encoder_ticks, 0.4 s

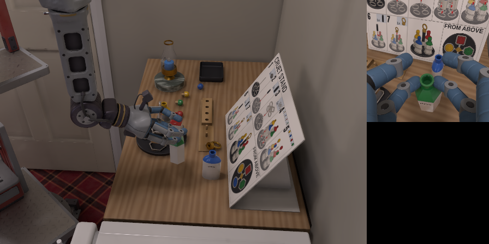R joints -23 57 124 -34 -64 89, 648 348 181, 48 75 -45, 84 -54 0, 36, tips 18 -26 146, 18 26 147, -18 13 149, -18 -17 150. Torso joints 595. Base. Camera 1194 -200 827, -54 56 -62, 72 69 0
1788,2699,3458,1662,1319,3061,36,18,-26,146,18,26,147,-18,13,149,-18,-17,150,595,0,0,2048

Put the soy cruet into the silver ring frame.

1720,2684,3559,1641,1249,3007,36,18,-26,147,18,26,147,-18,-2,144,-18,-1,144,595,0,0,2048
